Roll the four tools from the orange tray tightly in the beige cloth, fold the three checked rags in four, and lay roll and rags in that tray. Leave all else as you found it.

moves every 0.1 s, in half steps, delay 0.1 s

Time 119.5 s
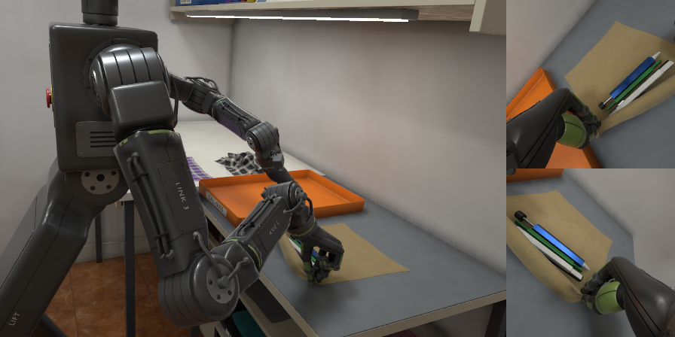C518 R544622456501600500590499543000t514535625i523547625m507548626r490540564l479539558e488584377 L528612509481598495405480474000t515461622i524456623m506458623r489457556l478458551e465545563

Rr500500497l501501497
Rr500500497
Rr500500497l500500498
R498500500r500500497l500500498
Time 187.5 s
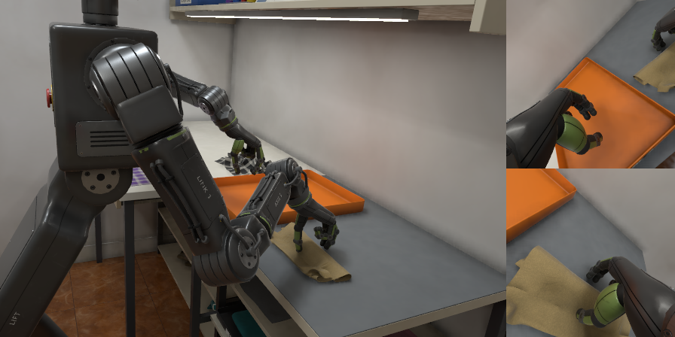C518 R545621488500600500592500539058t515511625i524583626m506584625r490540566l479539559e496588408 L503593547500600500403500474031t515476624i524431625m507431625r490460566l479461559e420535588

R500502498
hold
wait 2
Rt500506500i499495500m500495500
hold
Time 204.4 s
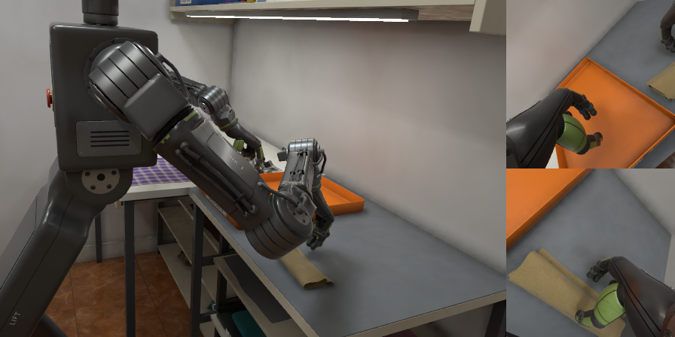C518 R537615484468594485585535540062t515508624i524585626m506586625r490540566l479539559e516571406 L503593547500600500403500474031t515476624i524431625m507431625r490460566l479461559e420535588

R498486498515500470500
R497490497512500474500e493502474
R498492498510500482500
hold
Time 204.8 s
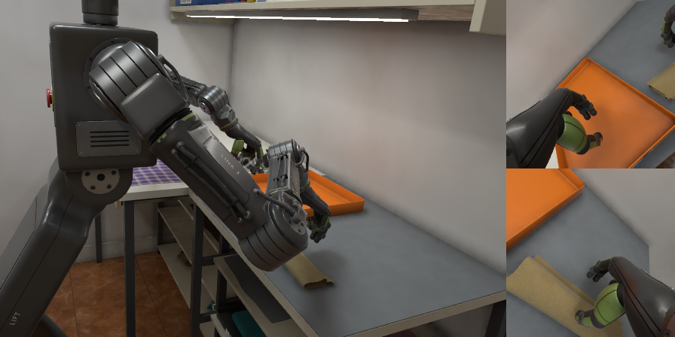C518 R538613484489599494590513542062t515508624i524585626m506586625r490540566l479539560e514573400 L503593547500600500403500474031t515476624i524431625m507431625r490460566l479461559e420535588

R498498500500500498500
hold
hold
R495498495502500498500t500496500i500504500m500504500
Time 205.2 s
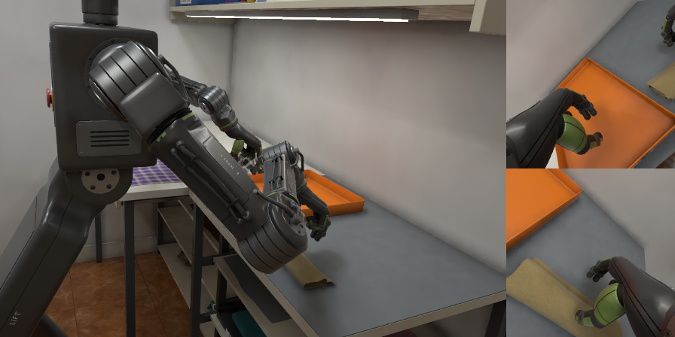C518 R538612485492600496590509542062t515508624i524585626m506586625r490540566l479539560e514573399 L503593547500600500403500474031t515476624i524431625m507431625r490460566l479461559e420535588

R489500494503502497500
R482504490501504494500
R476506489502506492500
R474508486504506493500
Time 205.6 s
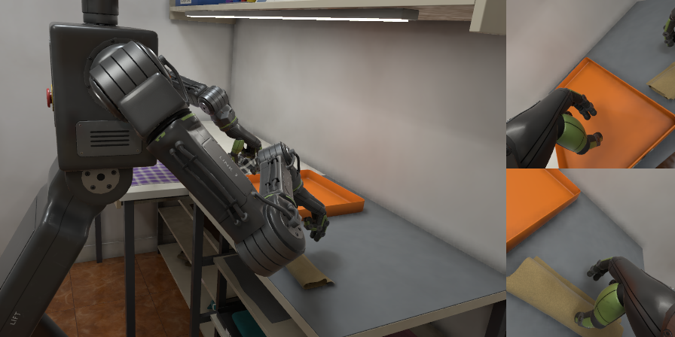C518 R535613483495600498591505540070t515505624i524589626m506589625r490540566l479539560e512575397 L503593547500600500403500474031t515476624i524431625m507431625r490460566l479461559e420535588

R474508486504506493500
R480512489503504495500
R487516493
R493520494500502498500
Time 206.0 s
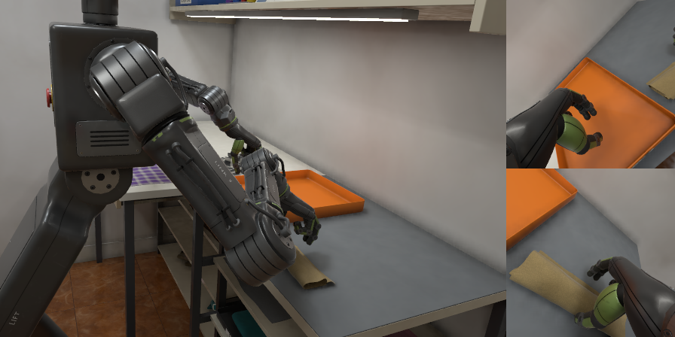C518 R531615482500600500593500537070t515505624i524589626m506589625r490540566l479539560e509577395 L503593547500600500403500474031t515476624i524431625m507431625r490460566l479461559e420535588

R497522495
R497522497
R498518498
R498514498
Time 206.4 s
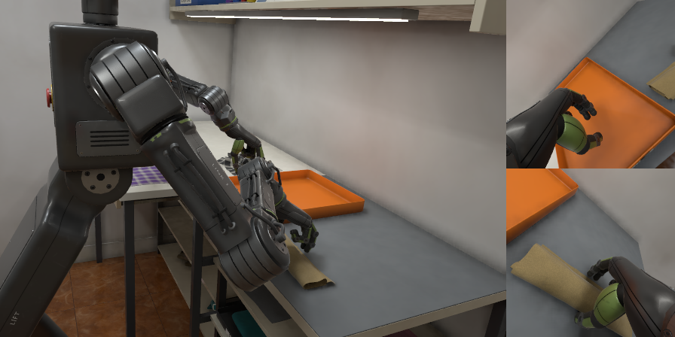C518 R530620481501600500593499536070t515504624i524589626m506589625r490540566l479539560e507578394 L503593547500600500403500474031t515476624i524431625m507431625r490460566l479461559e420535588

R498508498
hold
R498500500
hold
hold
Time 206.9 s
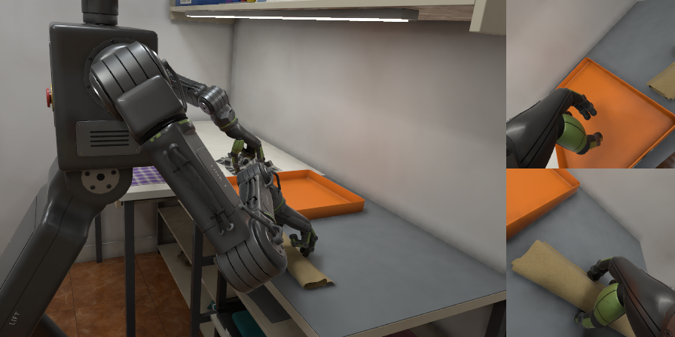C518 R530622481501600500593499536070t515504624i524589626m506589625r490540566l479539560e506579394 L503593547500600500403500474031t515476624i524431625m507431625r490460566l479461559e420535588

Rt500505500i500497500m500495500
hold
Rm500495500
Rt500505500i500497500m500495500
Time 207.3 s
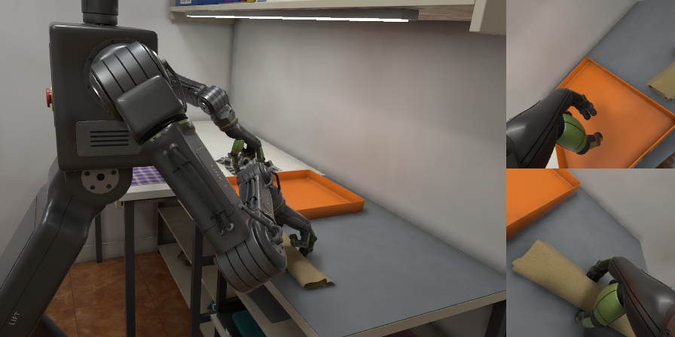C518 R530622481500600500593500536063t515508624i524587626m506585625r490540566l479539560e506579394 L503593547500600500403500474031t515476624i524431625m507431625r490460566l479461559e420535588

Rm500495500
Rt500504500i500497500m500495500
Rt500504500i500497500m500495500
Rt500504500i500496500m500495500
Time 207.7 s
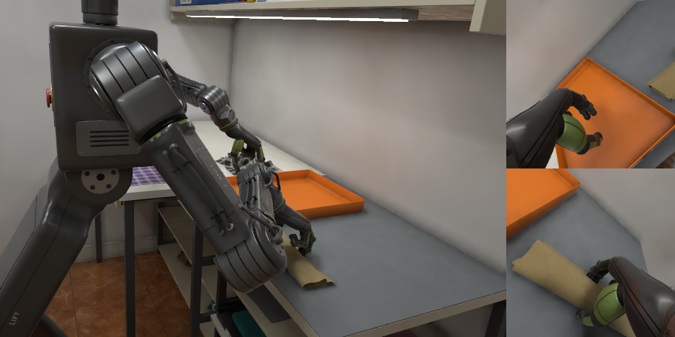C518 R530622481500600500593500536057t515510624i524584626m506580626r490540566l479539560e506579394 L503593547500600500403500474031t515476624i524431625m507431625r490460566l479461559e420535588

Rt500504500m500495500
Rt500504500i500496500m500495500
Rt501505500i500495500m500494500
Ri500494500m500494500
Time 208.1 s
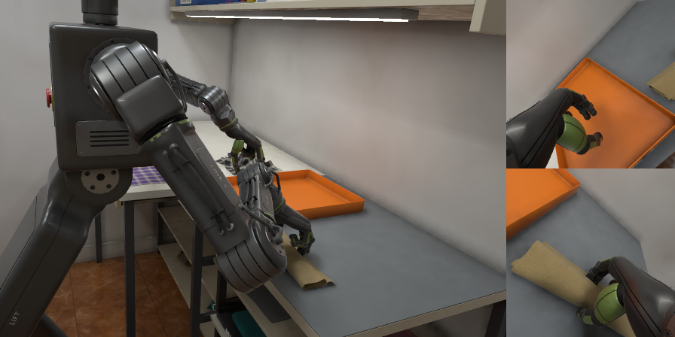C518 R530622481500600500593500536049t514513624i524580626m506574626r490540566l479539560e506579394 L503593547500600500403500474031t515476624i524431625m507431625r490460566l479461559e420535588

Rt500505500i500494500m500494500
Rt500505500i500493499m500494499
Ri500493499m500493499
Rt500505500i500493500m500493499
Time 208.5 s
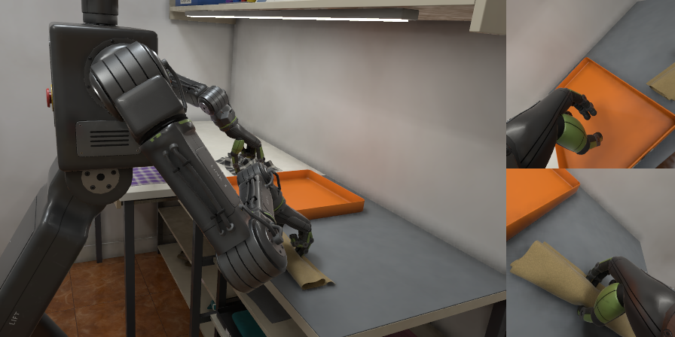C518 R530622481501600500593499536039t515516625i524571625m506569626r490540566l479539560e506579394 L503593547500600500403500474031t515476624i524431625m507431625r490460566l479461559e420535588

Rt500506500m500494499
Rt500501500i499495500m500498499
Ri499492499
Ri499492499
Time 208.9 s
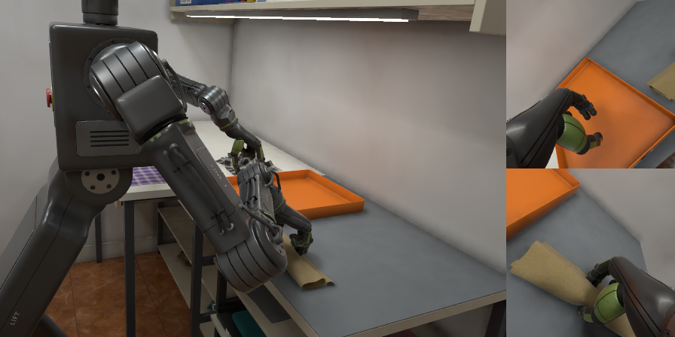C518 R530622481501600500593499536039t514515625i524569626m507568626r490540566l479539560e506579394 L503593547500600500403500474031t515476624i524431625m507431625r490460566l479461559e420535588

Rt501504499i500497499
Rt501509499i499496499m500497499r500500499
Rt501513498i499494498m500495498r500500497l500500498
Rt501516498i499492498m499493498l501500497
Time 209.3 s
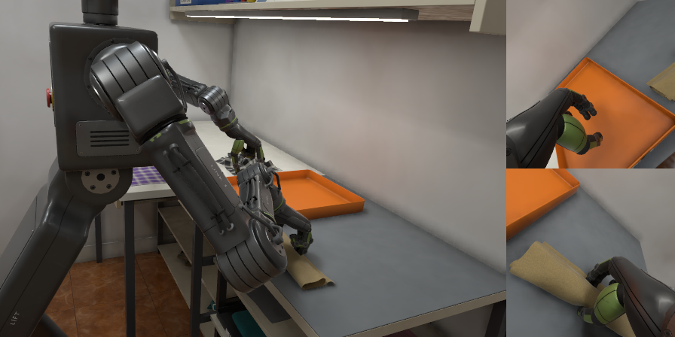C518 R530622481501600500593499536038t514515624i524568626m507568625r490540566l479539559e506579394 L503593547500600500403500474031t515476624i524431625m507431625r490460566l479461559e420535588

Rr500500497
Rr500500497l501501497
Rr500500497
Rr500500497l500500498
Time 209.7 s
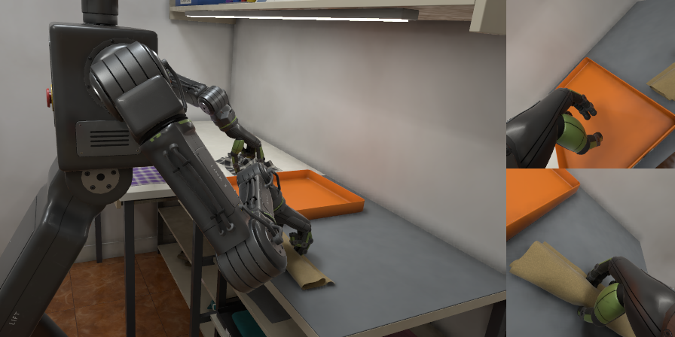C518 R530622481501600500593499536038t514515624i524568626m506568625r490540561l479540555e506579394 L503593547500600500403500474031t515476624i524431625m507431625r490460566l479461559e420535588

Rr500500497l500500498
Rl500500498
Rr500501497l500501498
Rl500501498
hold
Rr499501499l500501499
Rl500501499
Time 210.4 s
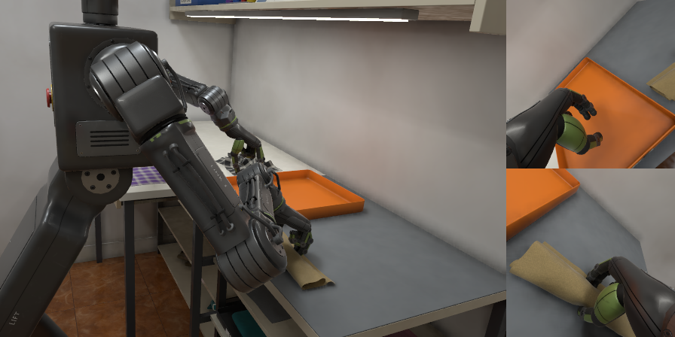C518 R530622481501600500593499536038t514515624i524568626m506568625r490541556l478542551e506579394 L503593547500600500403500474031t515476624i524431625m507431625r490460566l479461559e420535588

Rr500502499
hold
R500498498499500506500
R502496498496500511500
R506496501489500520500
R510494502486500526500
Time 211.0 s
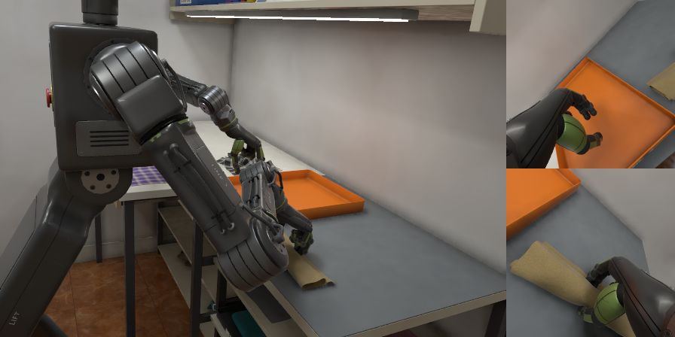C518 R530622481497600499593504536038t514515624i524568626m506568626r490543556l478542551e507578395 L503593547500600500403500474031t515476624i524431625m507431625r490460566l479461559e420535588

R510494502485500530500r499500500e528482533
R510494502485502532500
R510494502485502532500
R512494503487502532500
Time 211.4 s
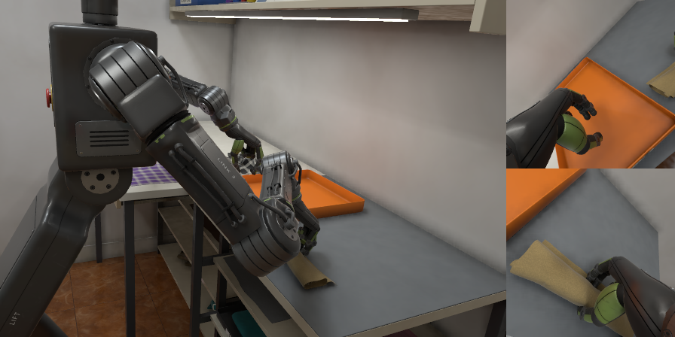C518 R531621482476596488590527535038t514515625i524567626m506568626r490543556l478542551e512575402 L503593547500600500403500474031t515476624i524431625m507431625r490460566l479461559e420535588

R512494503487500530500
R510494502485500530500
R510494502485500530500
R510494502485502530500
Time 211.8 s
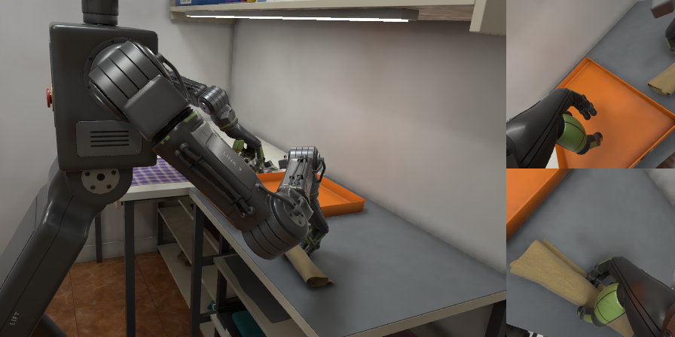C518 R533620482454586478581550531038t514515625i524568626m506568626r490543556l478542551e516572410 L503593547500600500403500474031t515476624i524431625m507431625r490460566l479461559e420535588

R510494502485502530500
R508494502487500530500
R506494501491500525500e514476540
R504494501493500515500
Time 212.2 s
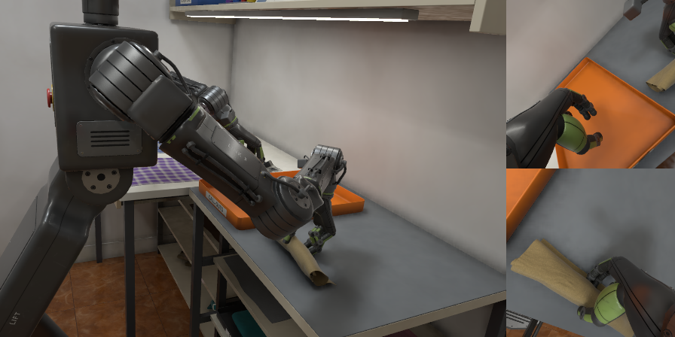C518 R534619483434569469565572524038t514515625i524568626m506568626r490543556l478542551e519567422 L503593547500600500403500474031t515476624i524431625m507431625r490460566l479461559e420535588

R502496498494500507500
hold
hold
Ri499492498
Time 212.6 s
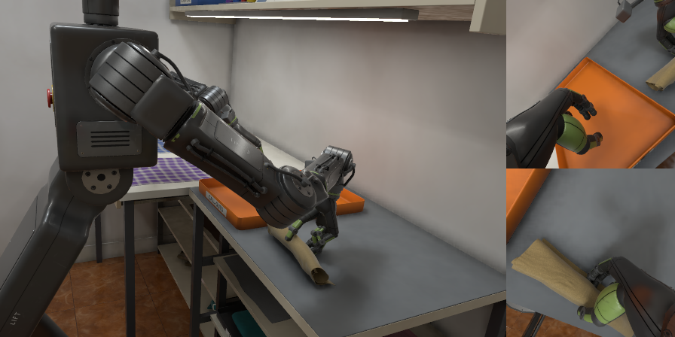C518 R535618483431564467561576521038t514515625i524568626m506568626r490543556l478542551e520566425 L503593547500600500403500474031t515476624i524431625m507431625r490460566l479461559e420535588

hold
R500496498503500497500t501511499i499497499m500498499r500500502l500499501
R500496498503500495500t501501500i500508500m500508500r500498506l501497503
R502494498504500491500t501494500i500515500m500516500r500498505l501498507
R502492498506500489500t501491500i499516500m500516500r500498507l501499505
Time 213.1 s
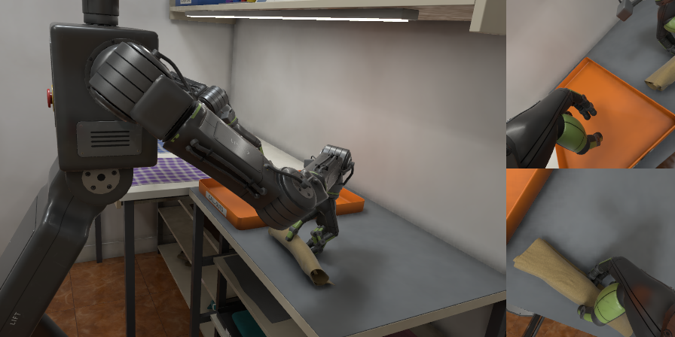C518 R535618483433567468563574522040t515517624i524572626m506572626r490541559l478540553e520566424 L503593547500600500403500474031t515476624i524431625m507431625r490460566l479461559e420535588

R502492498507500487500t500492500m501515499l500500503
R504494499507500485500m501511499r500500504l500500502
R504492501508500483500i500506499e503500478
R504490501511500480500l500500502e504500474
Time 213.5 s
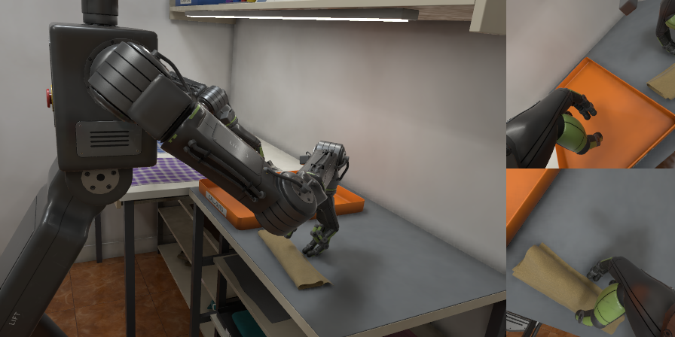C518 R536617484440575472571566526063t515508625i523584626m507588625r490540565l478539558e519567420 L503593547500600500403500474031t515476624i524431625m507431625r490460566l479461559e420535588

R504486501511500476500i500501499m500498500l501500501
R502486498512500474500i500499500m500496500l501500501
R500486500512500474500m500496501
R500486500512500472500
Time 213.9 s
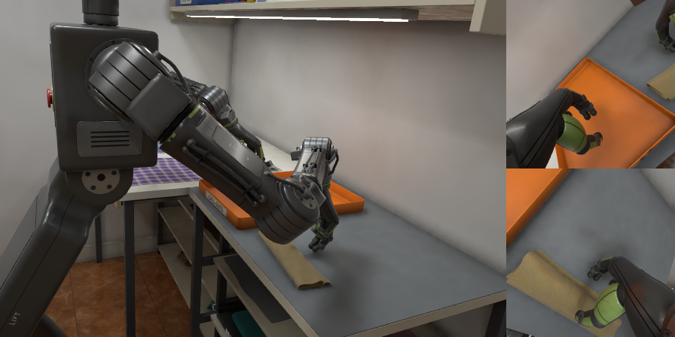C518 R538615485457588480582547531063t515508625i523586625m507587625r490541566l479539559e519568412 L503593547500600500403500474031t515476624i524431625m507431625r490460566l479461559e420535588

R500484498514500472500m500498500
R498484498514498472500
R498484498515498470500
R497482497515500470500
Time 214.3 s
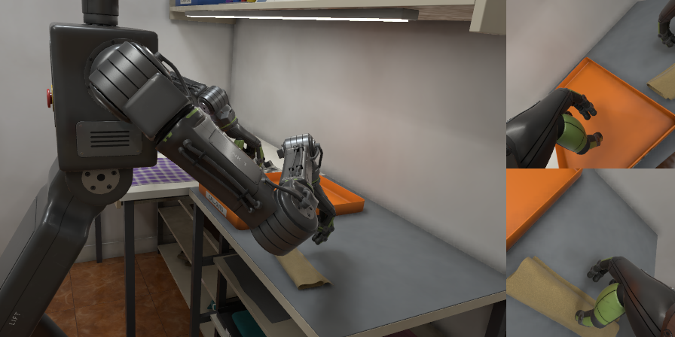C518 R539612485475596488589528535062t515508625i523586625m507585625r490541566l479539559e518569407 L503593547500600500403500474031t515476624i524431625m507431625r490460566l479461559e420535588

R495476497512500472500
R493470496512500474500
R493474496511498478500
R495480497508500483500
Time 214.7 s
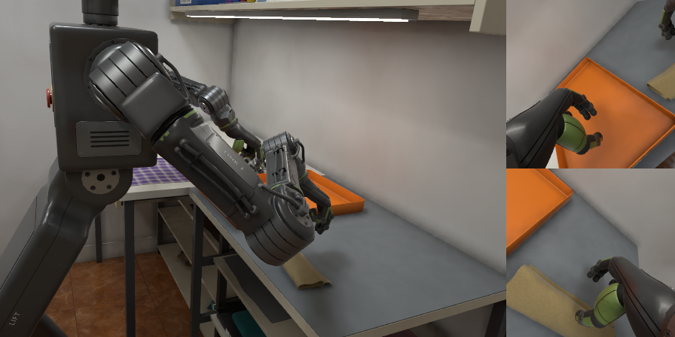C518 R539607485495600498593506536062t515508625i523586625m507585625r490541566l479539559e517571401 L503593547500600500403500474031t515476624i524431625m507431625r490460566l479461559e420535588

R497488497
R497496497500500498500
hold
hold
R508488493t500504500i500495500m500495500 L510496492500498500500
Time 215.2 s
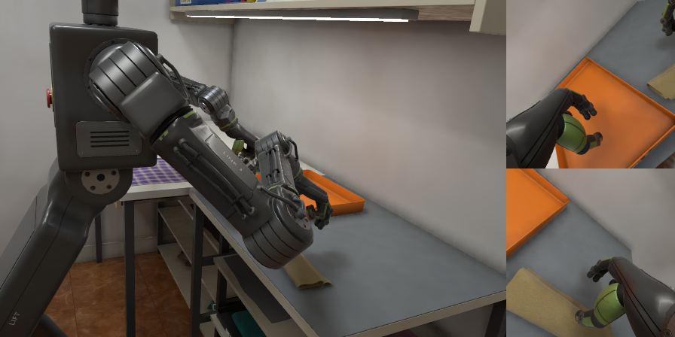C518 R538605485500600500593500536062t515508625i523586625m507585625r490541566l479539559e516571399 L503593547500600500403500474031t515476624i524431625m507431625r490460566l479461559e420535588

R517478489500498500500t500511500i500487500m500488500 L525492487500494498500
R531462480502496498500t500511500m500488500 L546488477500490498500
R540450474502496498500t500510500i500495500m500495500e522466474 L564486471502486498500
R545442471500496500500t500503500i500497500m500497500 L573484467502484498500
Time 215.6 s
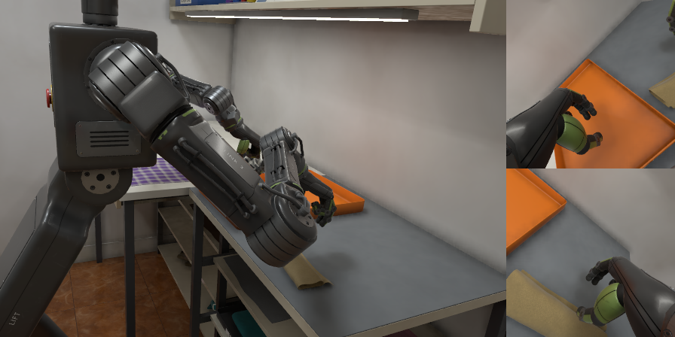C518 R543600482501600501593499538041t515518625i523574625m507574625r490541566l479539559e519566396 L511592544500600500405500469031t515476624i524431625m507431625r490460566l479461559e431537585

R545444473500494500500t500499500i501500500m499500500 L569484466501486496500
R533456479t500502499i500497500m500497500r500500499 L553486475501488496500
R519472486t500500499i500501500m500501500r500499500 L532490484
R508484493t500505499i500498500m500498500 L514494493500496498500
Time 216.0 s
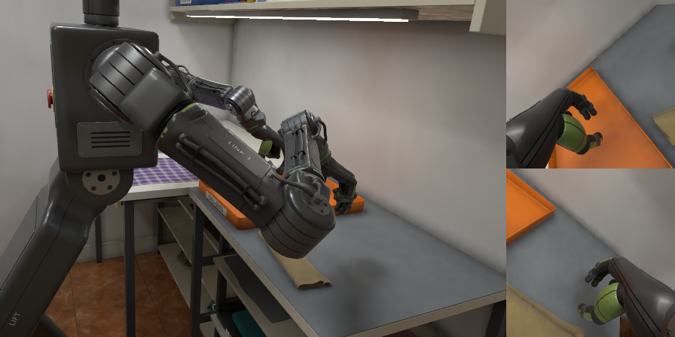C518 R552591478501600501591499541039t515519624i524573625m506573625r490541566l479539559e522561392 L523590538502600501408502460031t515476624i524431625m507431625r490460566l479461559e443539581

Rt500499500i500501500m500501500
Rt500503500i500498500m500498500r500500499
Rt501507499i500496499m500496499r500500497l500500498
Rt501509499i499495499m500495499
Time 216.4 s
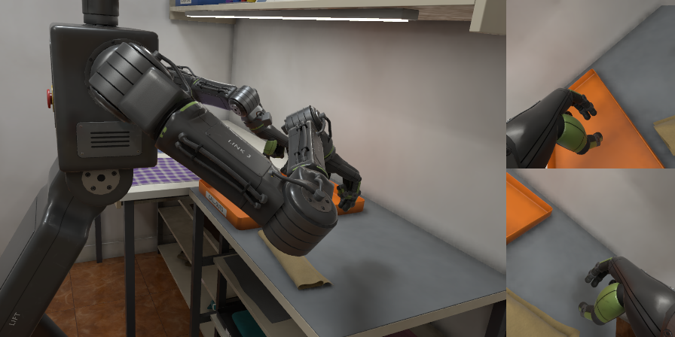C518 R553589477501600501591499541035t515522624i524572625m506572625r490540566l479539559e522560392 L525589538502600501409503458031t515476624i524431625m507431625r490460566l479461559e445540580

Rt500498500i500501500m500501500r500500501l500500501
Rt499494501i500503501r500500502
R496498499m500504501 L498498498
hold
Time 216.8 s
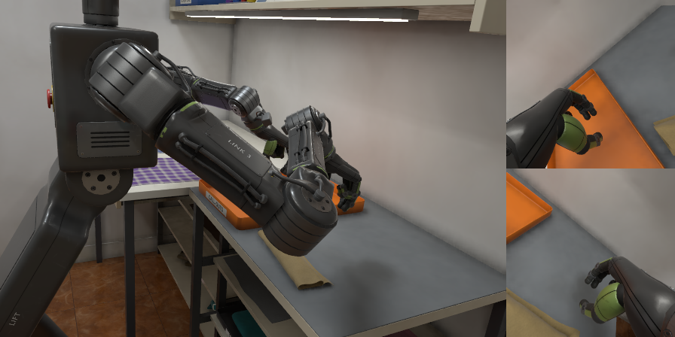C518 R553589477501600501591499541032t515524624i523571625m506571625r490540565l479539559e522560392 L525589537502600501409503458031t515476624i524431625m507431625r490460566l479461559e445540580

hold
hold
B499502500
B496508500
B491517500
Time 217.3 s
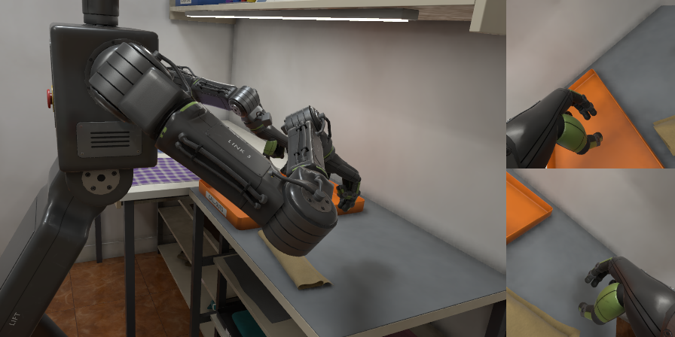C518 R552589477501600501591499541036t515521624i524572625m506572625r490540566l479539560e522561392 L525589537502600501409503458031t515476624i524431625m507431625r490460566l479461559e445540580

L493498503500500500500 B485526501
B480534501
B476541501
B473548501
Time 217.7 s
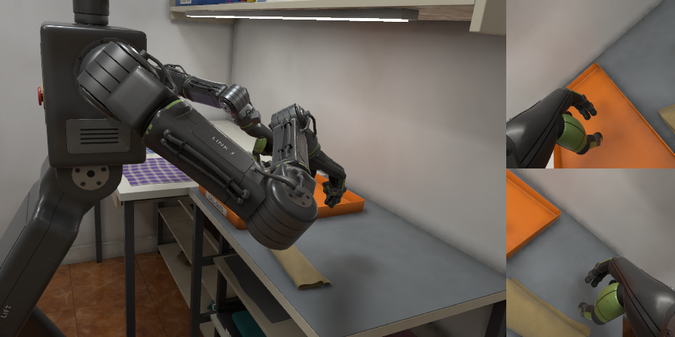C518 R543589484501600501591499541036t515521624i524572625m506572625r490540566l479539560e513561399 L516589544502600501409502458031t515476624i524431625m507431625r490460566l479461559e435540587

B471552501
B469556501
B467559501
B466560502
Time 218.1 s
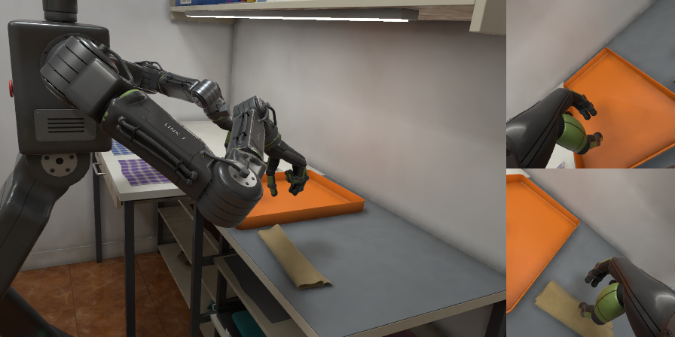C518 R520589502501600501591499541036t515521624i524572625m506572625r490540566l479539560e486561419 L492589562502600501409502458031t515476624i524431625m507431625r490460566l479461559e409540606

B466559502
B468558502
B469555501
B471551501
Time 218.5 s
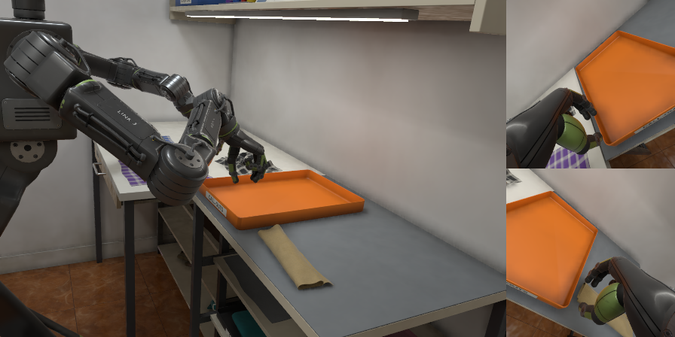C518 R498589518501600501591498542036t515521624i524572625m506572625r490540566l479539560e469561432 L470589578502600501410502458031t515476624i524431625m507431625r490460566l479461559e390540619

B474545501
B479539501
B483531500
B487523500
